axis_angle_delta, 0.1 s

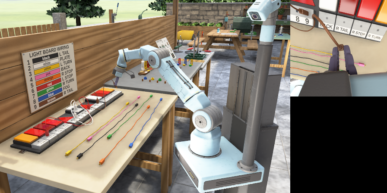R 425 -579 974, 32 -6 -95, -19 -98 0, 12. Base. Camera 631 1047 1460, -23 -91 -33, -97 24 0

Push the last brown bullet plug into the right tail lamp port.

position: 2.6 -0.9 -0.7; rotation: -0.23 -0.62 -0.75 13.4; gripper: 0.0
base: 0.0 0.0 0.0
